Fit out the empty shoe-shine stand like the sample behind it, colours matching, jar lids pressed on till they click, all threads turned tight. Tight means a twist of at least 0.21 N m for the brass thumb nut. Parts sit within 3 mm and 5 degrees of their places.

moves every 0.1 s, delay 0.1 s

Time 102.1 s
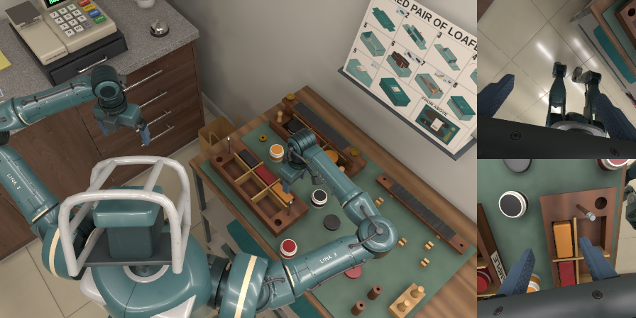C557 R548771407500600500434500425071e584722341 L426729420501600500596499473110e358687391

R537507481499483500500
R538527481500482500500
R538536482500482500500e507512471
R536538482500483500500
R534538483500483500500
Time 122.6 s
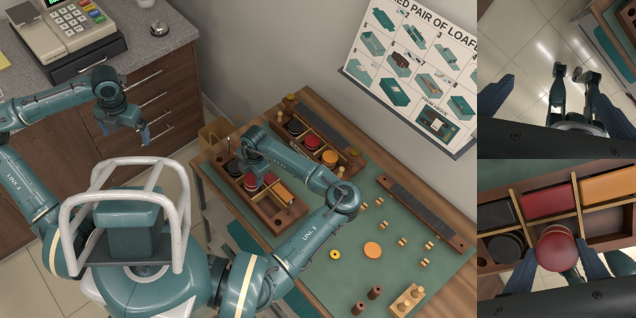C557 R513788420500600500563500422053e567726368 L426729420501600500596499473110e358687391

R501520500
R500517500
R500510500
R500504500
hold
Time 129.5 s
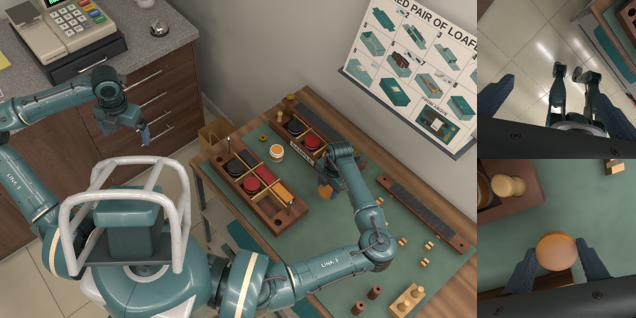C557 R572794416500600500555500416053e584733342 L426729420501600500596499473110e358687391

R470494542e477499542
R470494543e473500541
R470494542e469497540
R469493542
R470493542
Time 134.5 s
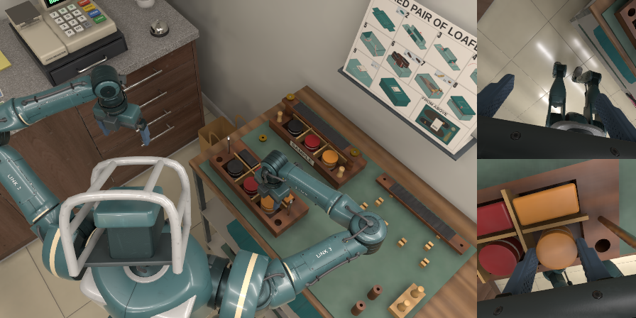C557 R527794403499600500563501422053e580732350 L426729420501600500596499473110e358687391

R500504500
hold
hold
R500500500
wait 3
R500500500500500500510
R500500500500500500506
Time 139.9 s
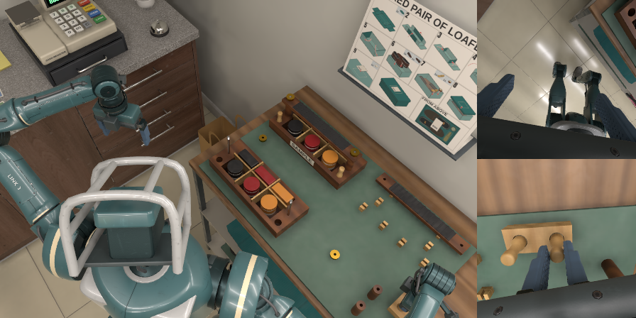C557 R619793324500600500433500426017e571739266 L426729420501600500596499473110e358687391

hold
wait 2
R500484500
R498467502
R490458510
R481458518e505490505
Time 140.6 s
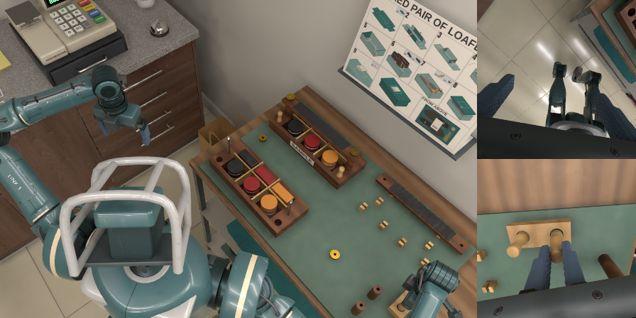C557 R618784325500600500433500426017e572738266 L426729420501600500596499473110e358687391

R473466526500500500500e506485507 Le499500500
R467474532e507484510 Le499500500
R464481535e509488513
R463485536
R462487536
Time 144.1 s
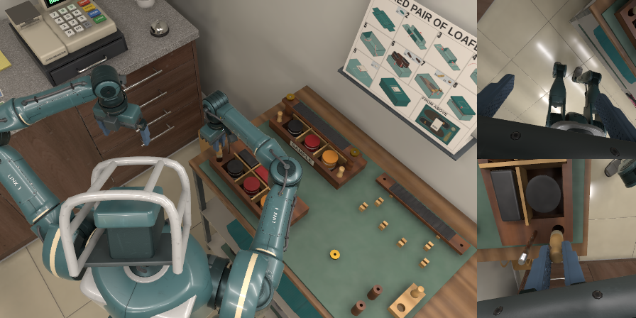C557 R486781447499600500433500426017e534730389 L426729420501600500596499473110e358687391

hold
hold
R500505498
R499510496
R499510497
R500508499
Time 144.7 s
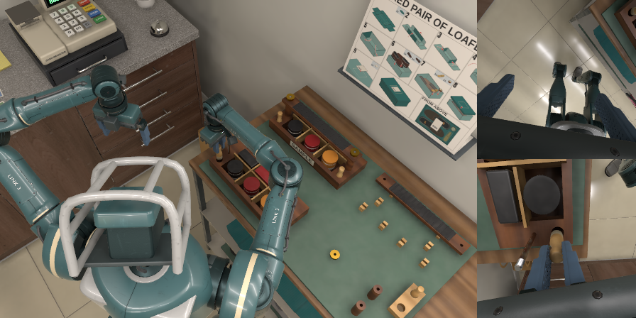C557 R485784446499600500433500426017e534731389 L426729420501600500596499473110e358687391

R501506499
R500505500
R500503500
hold
hold
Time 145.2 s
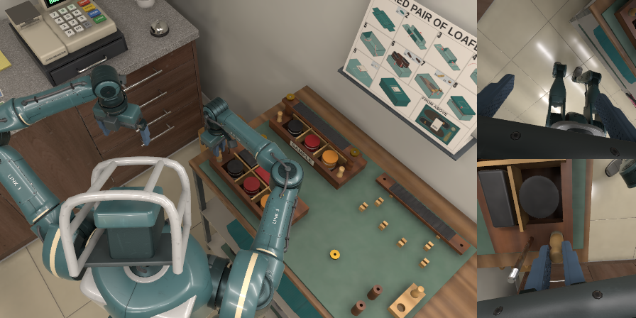C557 R485786446499600500433500426017e535732389 L426729420501600500596499473110e358687391

hold
R500506500
R500512500
R500514500
R500513500
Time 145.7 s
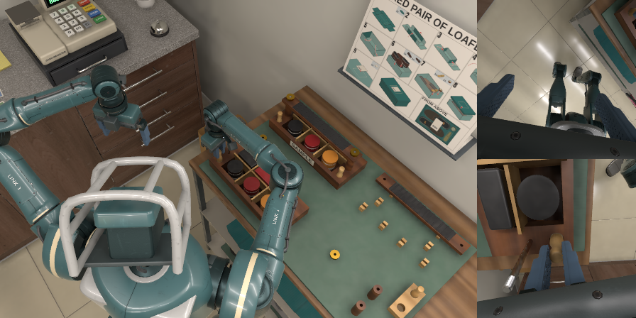C557 R485790446499600500433499426017e535734389 L426729420501600500596499473110e358687391

R500508500
R500503500
hold
hold
R500500500
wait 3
R500500500500500500512
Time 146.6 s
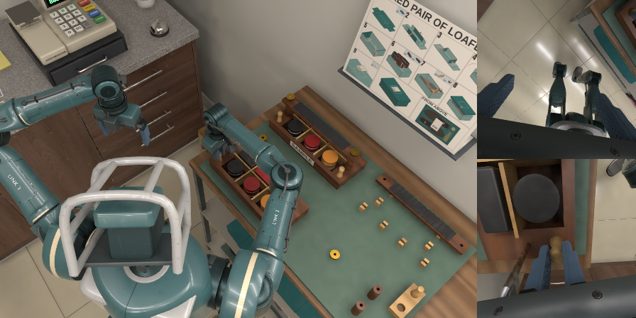C557 R485792446499600500433500426017e535735389 L426729420501600500596499473110e358687391

hold
hold
hold
R500494500
R500480500
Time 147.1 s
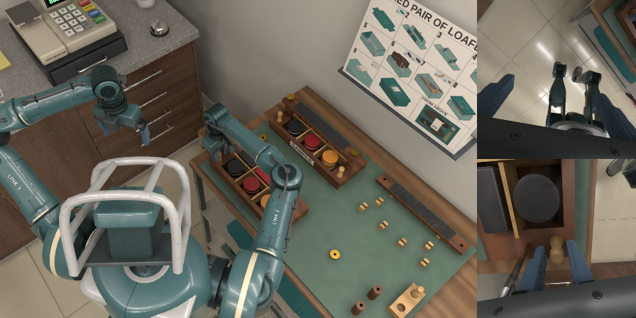C557 R485792446499600500433499426029e535735389 L426729420501600500596499473110e358687391

R500464500500500500508
R500453499
R505453495
R519466484
R533481475
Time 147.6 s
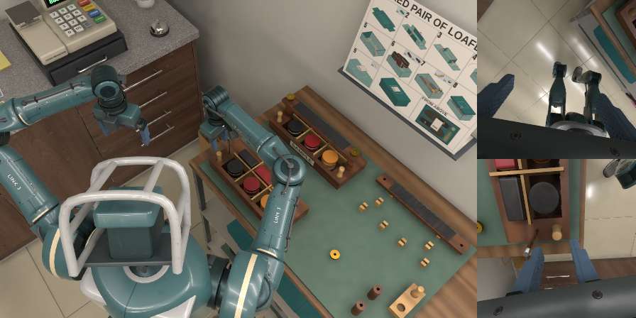C557 R489770443499600500433500426037e539724387 L426729420501600500596499473110e358687391

R541492470500500500500
R542499467
R542501466
R543501466
R544501467
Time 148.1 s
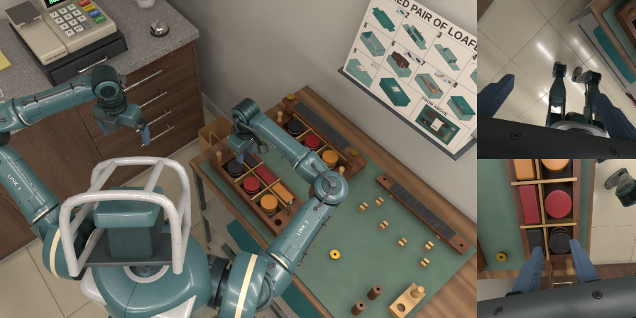C557 R512768425499600501433500426037e564725371 L426729420501600500596499473110e358687391

R543501467
R543501466
R543501466
R543500467
R542500467
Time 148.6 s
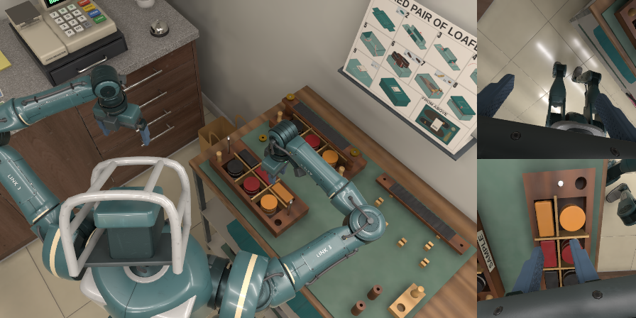C557 R534768409499600501433500426037e579727353 L426729420501600500596499473110e358687391

R542501467
R542502467
R542503467
R542505467
R542506467
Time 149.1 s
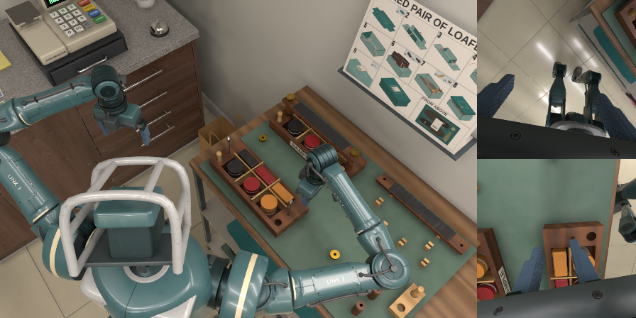C557 R559769389499600501433500426037e589731321 L426729420501600500596499473110e358687391

R542506467
R542506467
R543507467
R543507467
R542506467
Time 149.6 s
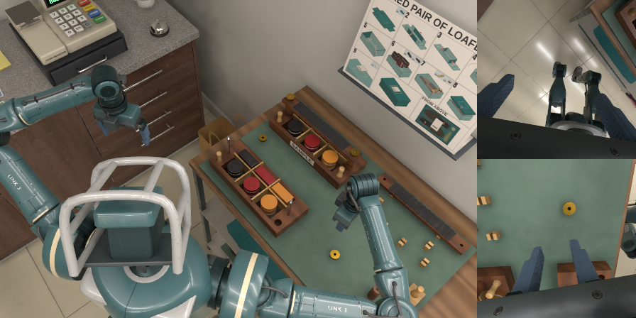C557 R583773371499600501433500426037e587733297 L426729420501600500596499473110e358687391

R541506467
R541507467e492503473
R542507467e492504477
R542506467e493503481
R542506467e494501485
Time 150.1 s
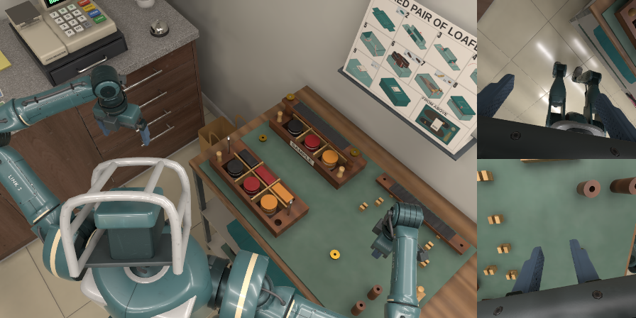C557 R604776355499600501433500426037e583734284 L426729420501600500596499473110e358688391

R541507468e495500488
R541507468e496500491
R539507468e497500494
R534505473e499500497
R524503481e500500500
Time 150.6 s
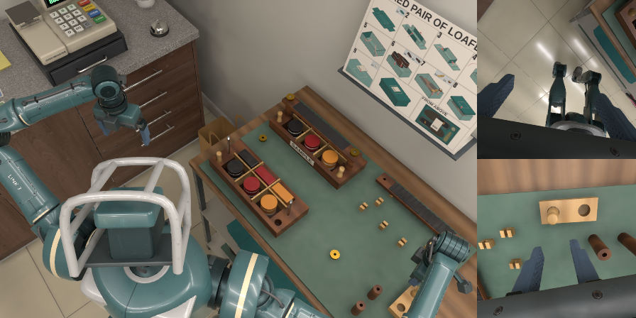C557 R626780337500600501433500426037e580734279 L426729420501600500596499473110e358688391

R512502491e500500500
Re500500500
hold
hold
hold
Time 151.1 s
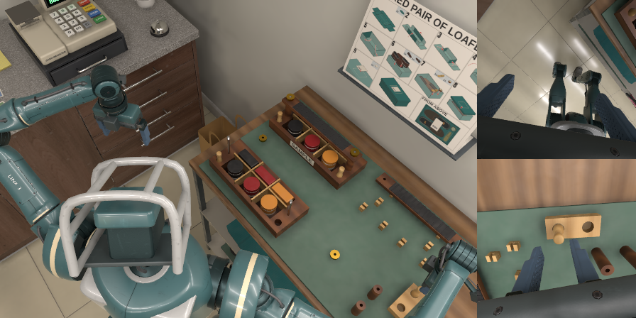C557 R631780334500600501433500426037e580734279 L426729420501600500596499473110e358688391

R499513500499499500500
R498527500
R498530499
R499526499
R500515500
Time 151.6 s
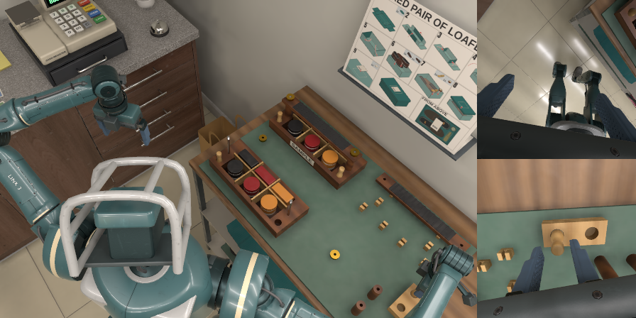C557 R630791334500600500434500425037e580734278 L426729420501600500596499473110e358688391

R500505500
R500500500500500499500
R500500500500500499464
R500500500500500500500
hold
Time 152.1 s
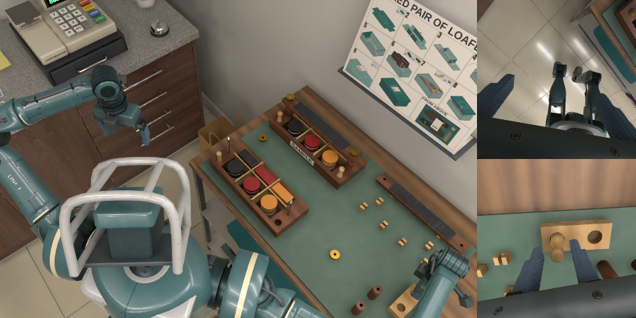C557 R630793334501600500434500425032e580734278 L426729420501600500596499473110e358688391

hold
hold
hold
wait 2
R500484500
R496469502e500502499
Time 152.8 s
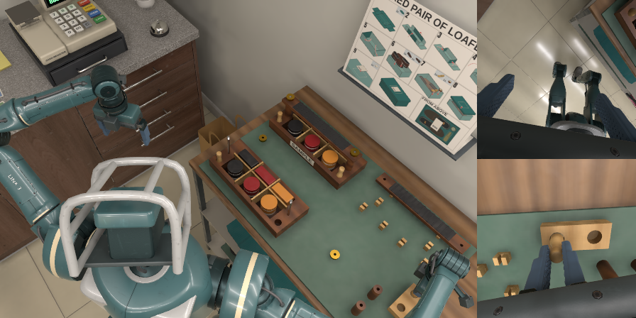C557 R630793334500600499434500425017e580734278 L426729420501600500596499473110e358688391

R482468509e499502496
R469475518e497501497
R460484523e498501498
R456490525e500502500
R454493525
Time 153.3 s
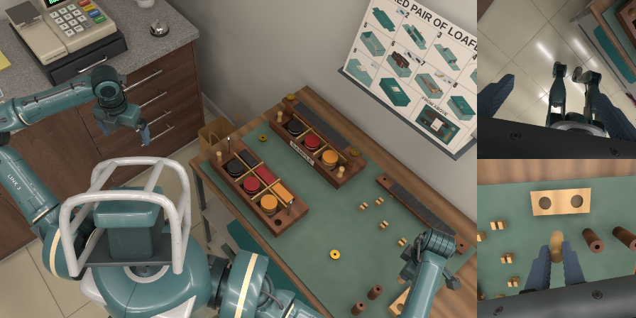C557 R616779342501600499434500425017e579734277 L426729420501600500596499473110e358687391

R454493525
R454494525
R454493526
R454493526
R455493525
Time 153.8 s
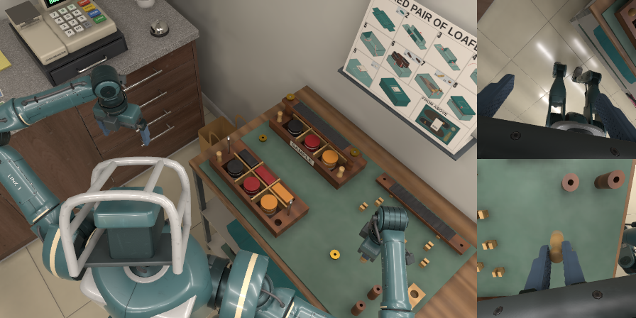C557 R590775355501600500434500425017e581734281 L426729420501600500596499473110e358687391

R455493525
R454493526
R454493526
R454493525
R455493525e507495543
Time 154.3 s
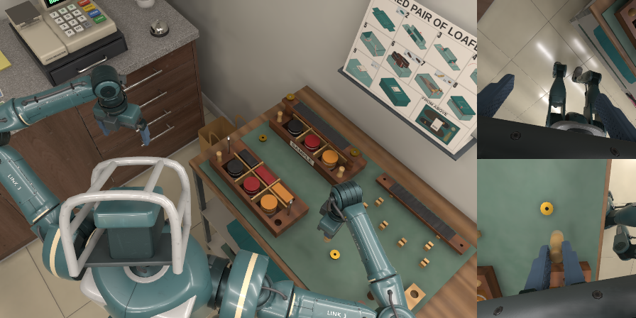C557 R565771369501600499434500425017e587733297 L426729420501600500596499473110e358687391

R454494526e504492547
R454495526e501491550
R455498525
R460509522
R468522518
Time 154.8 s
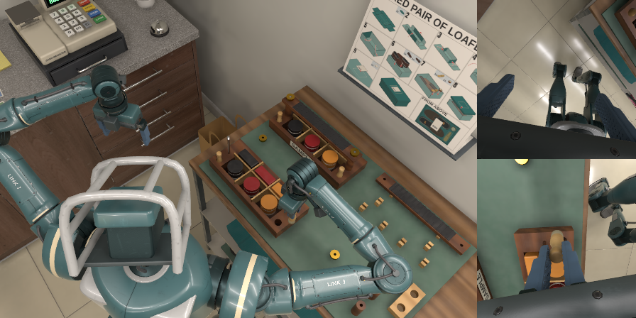C557 R540769382501600499434500425017e588729324 L426729420501600500596499473110e358687391

R481529511
R492530505
R498519501
hold
R500500500
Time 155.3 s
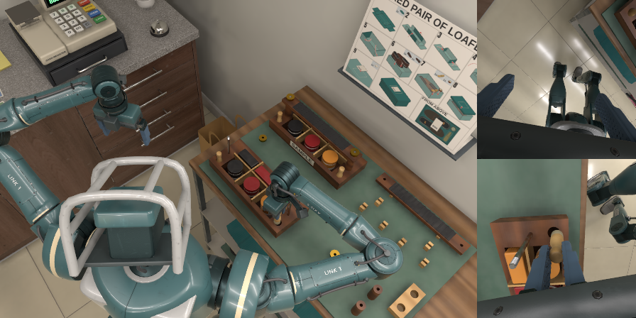C557 R533782386500600499434499425017e586733334 L426729420501600500596499473110e358687391

hold
R501501500
R503503501501500500500
R504506502501501501500
R503508501
R502507501
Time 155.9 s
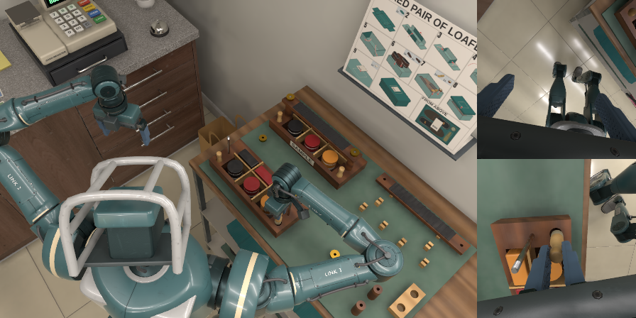C557 R534784387499600500433499426017e587734333 L426729420501600500596499473110e358687391

R501506500
R500505500
hold
hold
hold
R500506500
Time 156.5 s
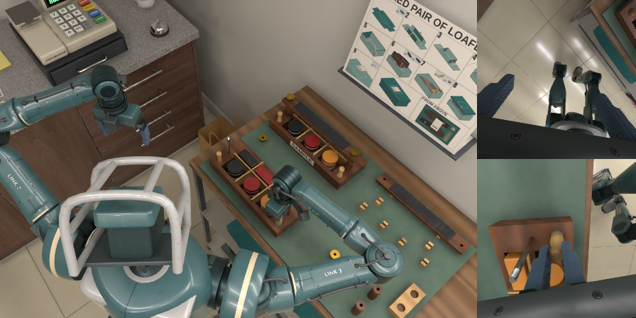C557 R534786387499600500433499426017e587735333 L426729420501600500596499473110e358687391

R500513500
R500515500
R500512500
R500507500
R500503500
